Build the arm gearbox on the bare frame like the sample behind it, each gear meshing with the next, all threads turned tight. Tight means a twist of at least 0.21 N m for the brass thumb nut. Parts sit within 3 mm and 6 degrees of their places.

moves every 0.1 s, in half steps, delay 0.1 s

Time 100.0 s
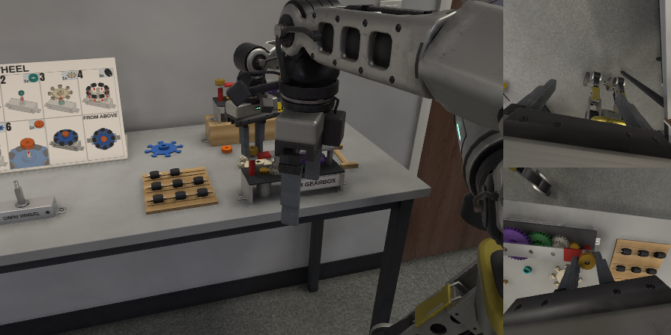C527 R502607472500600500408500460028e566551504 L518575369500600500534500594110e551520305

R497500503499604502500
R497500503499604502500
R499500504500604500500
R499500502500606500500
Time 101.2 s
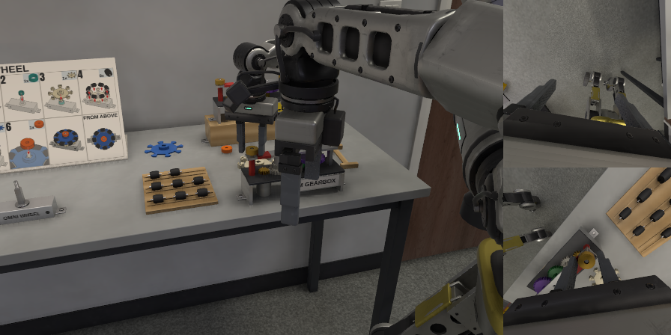C527 R502607472500600500400500509037e566550504 L518575369500600500534500594110e551520305

R499500502500392500500e503506503
R500500500500392500500
R500500500500392500500
R500502500500392500500
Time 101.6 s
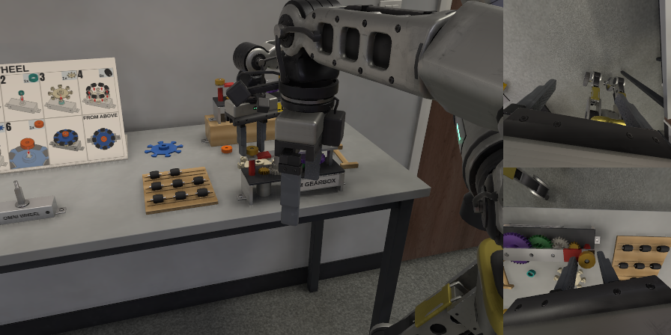C527 R502607473500600500425500434037e566552504 L518575369500600500534500594110e551521305

R500500500500390500500
R500500500500390500500
R498500499500392500500
R500500500500392500500e500500500
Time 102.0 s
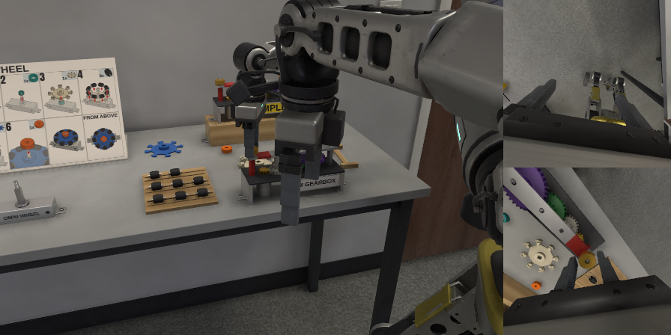C527 R501607473500600500498500400037e566554505 L518575369500600500534500594110e551521305

R501500498500390500500
R500500500500392500500
R500500500500392500500
R500500500500392500500
